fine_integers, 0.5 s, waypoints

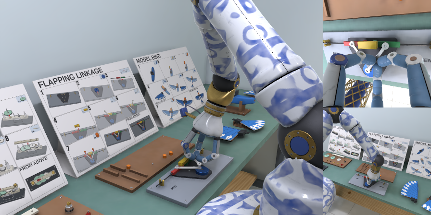R 452 -130 39, 13 30 -95, -24 -92 -32, 4, tips 0 -12 133, 8 5 130, -7 5 131. Base. Camera -156 478 485, 74 -59 -32, -62 -79 1
45155,-12965,3897,-27993,3695,-1272,415,0,-1188,13290,791,518,13047,-728,512,13078,0,0,0

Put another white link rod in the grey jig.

45102,-12884,3148,-27919,3681,-1338,243,0,-1016,13068,838,474,13009,-773,403,13106,40,7,0
